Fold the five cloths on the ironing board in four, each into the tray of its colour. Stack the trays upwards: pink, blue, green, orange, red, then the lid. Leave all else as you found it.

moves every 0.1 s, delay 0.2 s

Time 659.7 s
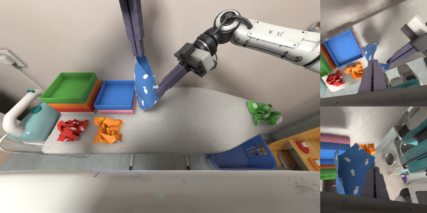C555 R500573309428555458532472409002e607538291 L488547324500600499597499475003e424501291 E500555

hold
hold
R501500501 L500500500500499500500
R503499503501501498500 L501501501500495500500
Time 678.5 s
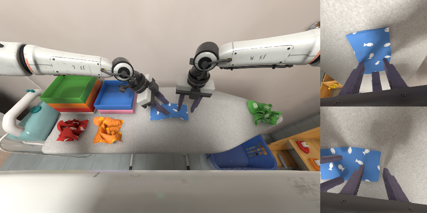C555 R533616321498600500600502490051e601527293 L512615322557582500500500600051e407534295 E500555

R500506500 L500510496
R500502500
hold
hold
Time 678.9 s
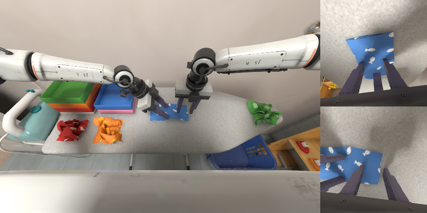C555 R533619321498600500600502493054e601528294 L512619321558581500500500600051e407536295 E500555

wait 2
L501501500
hold
L501501500
L501501500
hold
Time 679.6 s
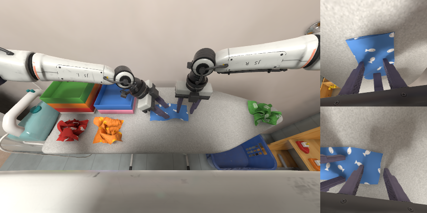C555 R533619321498600500600502493054e601528294 L512620321558581500500500600051e408537295 E500555

L501501500
hold
L500501500
L500501500
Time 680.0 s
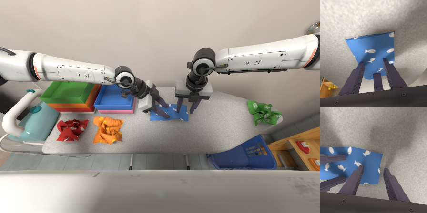C555 R533619321498600500600502493054e601528294 L512620321558581500500500600051e408537296 E500555

hold
hold
hold
hold
L501502500
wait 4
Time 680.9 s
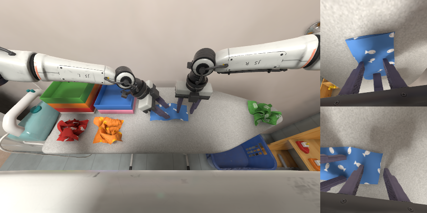C555 R533619321498600500600502493054e601528294 L512620321558581501500500600051e408537296 E500555

R500506500500499500500
R501511500
R501508500
hold
R500500500
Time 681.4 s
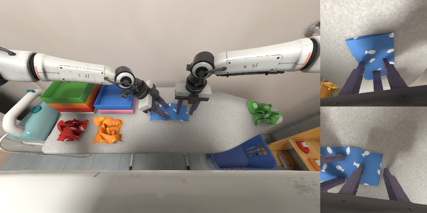C555 R533622321498600500600502494054e601530294 L512620321558581501500500600051e408537296 E500555

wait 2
R500501500
R500502500
R500503500
hold
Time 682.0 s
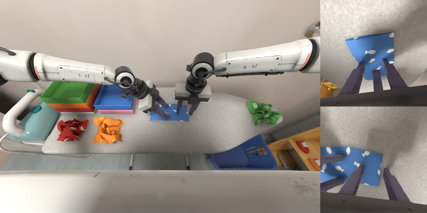C555 R533622321498600501600502494054e601530294 L512620321558581501500500600051e408537296 E500555

R500503500
hold
R500503500499500499500
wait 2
R500504500500500500492
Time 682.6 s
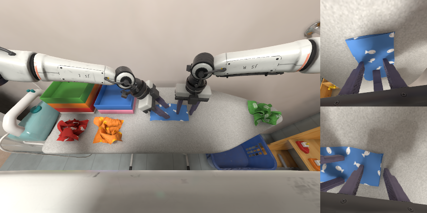C555 R533622321498600500600502494054e601530295 L512620321558581501500499600051e408537296 E500555

R499503500
R497503500499500500486
R496503500
R497503500500500500487
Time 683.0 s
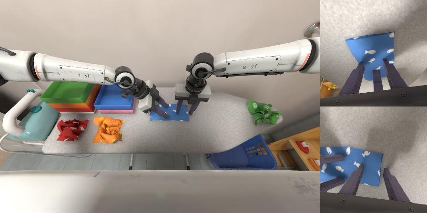C555 R532622321497600500600503494040e600530295 L512620321558581501500499600051e408537296 E500555

R497503500
R496503500
hold
hold
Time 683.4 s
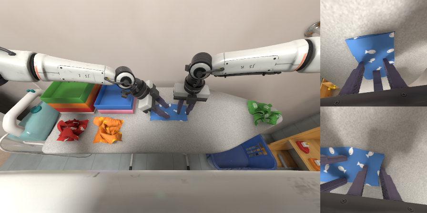C555 R531622321497600501600503494034e599530295 L512620321558581501500499600051e408537296 E500555

hold
R499503500499500500490
R498503500499500500490
R496503500500500501490
R494504500500500501492
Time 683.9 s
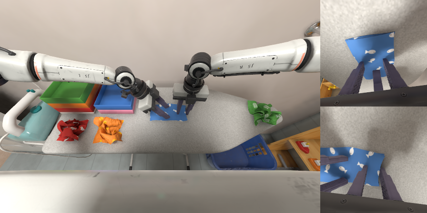C555 R531622321498600500600502494026e599530295 L512620321558581501500499600051e408537296 E500555

R494503500500500501490
R495503500500500501490
R495504500500500502491
R495505500499500502493
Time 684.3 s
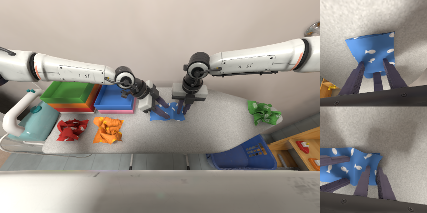C555 R529621322496600501600504494015e598531296 L512620321558581501500499600051e408537296 E500555

R495504500499500501493
R496505499499500500494
R497506499499500500494
R498507499499500501495
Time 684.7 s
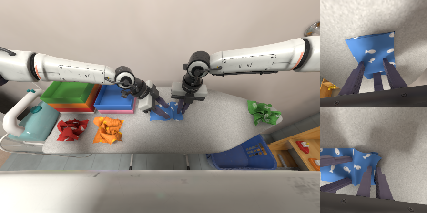C555 R528621322495600501600505493011e598530296 L512620321558582501500500600051e408537296 E500555

R498507499500500501495
hold
hold
hold
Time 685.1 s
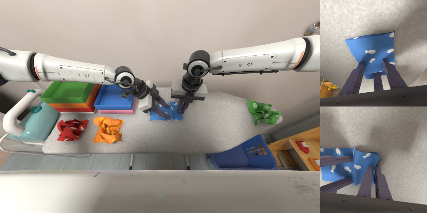C555 R528620322495600501600505493009e598530296 L512620321558582501500500600051e408537296 E500555

hold
hold
R500496500
R499491500
R501492500
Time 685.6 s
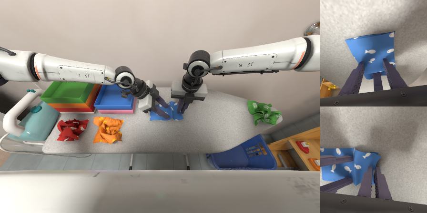C555 R528619322494600501600506493006e599530295 L512620321558581501500500600051e408537296 E500555

R503491500
R502489500
R501490500
R501494501
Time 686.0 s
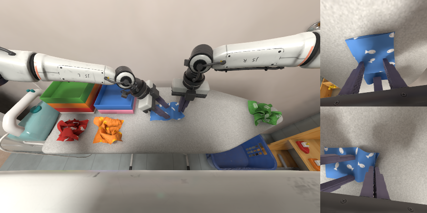C555 R529614321495600501600505493003e600528294 L512620321558581500500500600051e408537296 E500555

hold
hold
R500500500
R500499500
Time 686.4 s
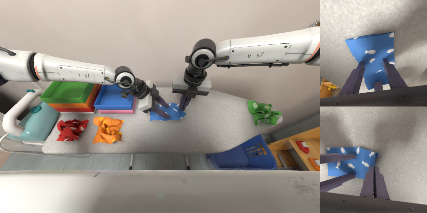C555 R529613322495600501600505493003e600527294 L512620321558581501500500600051e408537296 E500555

R500493500500499503500
R499487500500498505500
R498484500500499507500
R496484501500499509500
R490485500500498511500
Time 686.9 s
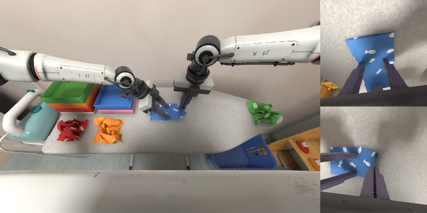C555 R529609321490599501599510495003e604526292 L512620321558581501500500600051e408537296 E500555

R483486500500498512500
R479490500500498512500
R479493500500498513500
R480496500500498513500
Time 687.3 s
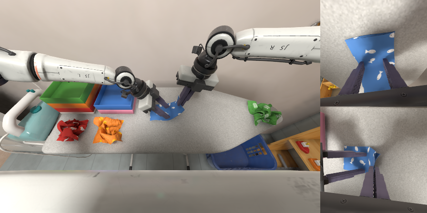C555 R522602321471596500596529498003e609528289 L513620321558581501500500600051e408537296 E500555

R483497500500498512500e505508497
R489498501500499507500
hold
R499499500500500501500
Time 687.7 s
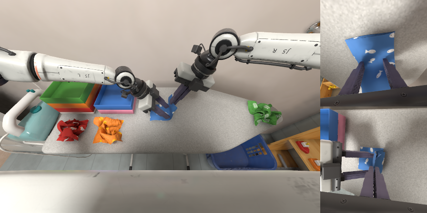C555 R515600321457590499590543500003e611532288 L513620321558581500500500600051e408537296 E500555

hold
hold
hold
L490493500
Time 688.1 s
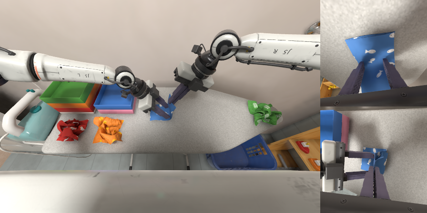C555 R515600321456590499590544500003e611532288 L513620321558581500500500600051e408537296 E500555

R499500500501500499500 L480484500
R497500499501500498500 L475478500
R497501499500500497500 L473476500500500500503
R497501500500500496500 L472475500
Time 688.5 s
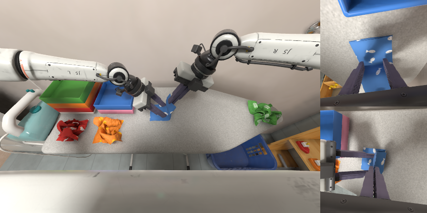C555 R514600321458591500591542501003e610531288 L504613321558581501499500600051e401534292 E500555

R496500501500500496500 L471473500500501500504
R494501500500500496500 L471474500
R493501500500500496500 L472476500500501501500
R494501500500500495500 L473479500503505501500e483492482
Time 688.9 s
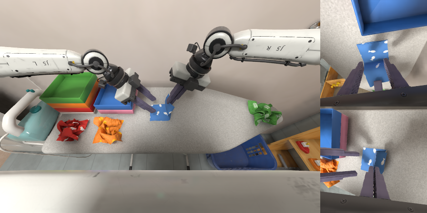C555 R512600321463593500593537501003e606529291 L491601321558581501500499600055e390531283 E500555

R495501500500500495500 L474482500506511502500
R494501500500499495500 L474485500508514502500
R495502500500499495500 L475486500509515502503
R494502500500500495500 L475487500510516502500
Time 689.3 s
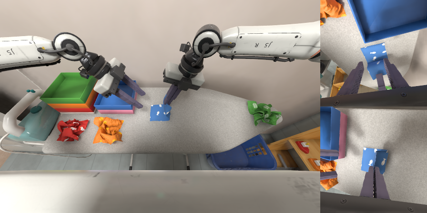C555 R509601321471596500596529501003e599527295 L479594320556583499516490598055e384529275 E500555

R494503500501500495500 L476487500510516503504
R494503500501499495500 L477488500510516503500
R494503500500499495500 L478490500510516503500
R494503500500500495500 L480491500510516502500
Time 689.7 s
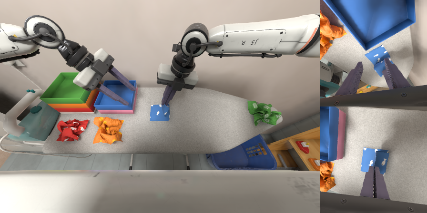C555 R507602321478598500598522502003e593525297 L469588320553585499540476588059e379530270 E500555

R494504500500500495500 L481491500510516502500
R494504500500500495500 L483492499510517503500
R495504500500500494500 L484494499509517503500
R495504500500499493500 L485495500509516502500
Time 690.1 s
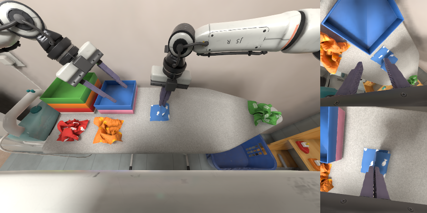C555 R504604321485599500599515502003e585524300 L462585320550587500559466574059e377530266 E500555

R495504500500499493500 L486496499508516502500e497497494
R495505499501499493500 L488496498508516503500
R496505500501500493500 L489496498508516503500
R495506500500500493500 L490497498508515503500
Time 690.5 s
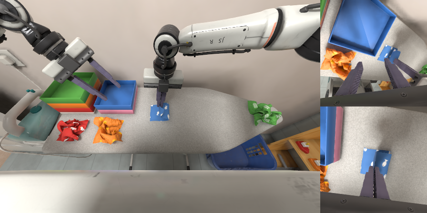C555 R502606321497600500600503504003e576523302 L455582319546589499577460549059e375529263 E500555

R494507500500499493500 L490498499508515502500
R494507500501499494500 L491497499507515502500
R495508500501500494500 L491497500507514502500
R495510500500500492500 L492497500507513502500
